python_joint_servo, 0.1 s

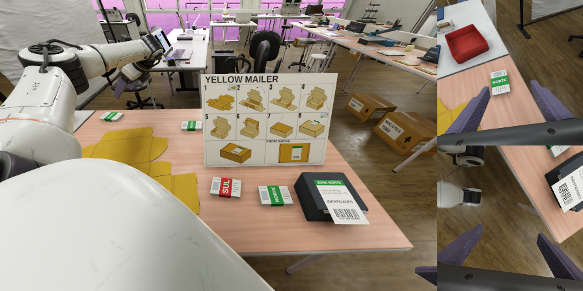R joints -22 147 44 139 -59 55 -14, 309 -160 928, 16 0 -99, 99 0 16, 110. L joints 111 72 -119 55 -126 95 100, 347 809 933, -36 65 -67, 88 48 -1, 82. Torso joints 268. Base. Head 42 44. Camera 131 54 1241, 53 48 -70, 67 -74 0
right.servo_j([-0.390, 2.563, 0.764, 2.430, -1.021, 0.957, -0.248])
right.gripper.move(0.110)
left.servo_j([1.930, 1.248, -2.076, 0.964, -2.206, 1.660, 1.739])
left.gripper.move(0.082)
torso.move(0.268)
base.move(0.000, 0.000, 0.000)
head.move(0.733, 0.769)

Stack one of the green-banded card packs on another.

left.servo_j([1.887, 1.312, -2.081, 0.954, -2.211, 1.600, 1.751])
head.move(0.730, 0.769)
